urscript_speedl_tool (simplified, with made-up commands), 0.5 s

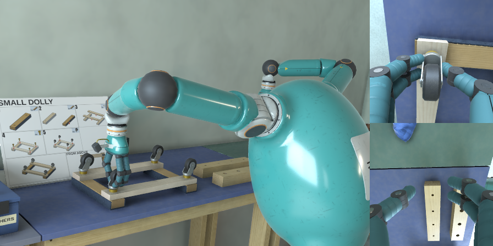R 372 341 1897, 0 100 0, 66 0 -75, 45, tips 0 -31 145, 12 31 147, -12 31 146. L -173 456 1307, 2 100 1, -68 0 73, 20, tips 0 20 144, 12 -18 146, -12 -18 146. Base. Camera 535, 2 19 98, 100 -9 0

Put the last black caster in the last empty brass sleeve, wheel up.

right: speedl(in_tool([0.000, 0.000, 0.000, 0.00, 0.00, 0.00]), a=5)
right: rq_move(163)
right: set_thumb([0.000, 0.000, 0.000])
right: set_index([0.000, 0.000, 0.000])
right: set_middle([0.000, 0.000, 0.000])
left: speedl(in_tool([-0.001, 0.007, 0.000, 0.00, 0.00, 0.00]), a=5)
left: rq_move(244)
left: set_thumb([0.000, 0.000, 0.000])
left: set_index([0.000, 0.000, 0.000])
left: set_middle([0.000, 0.000, 0.000])
set_base([0.000, 0.000, 0.000])
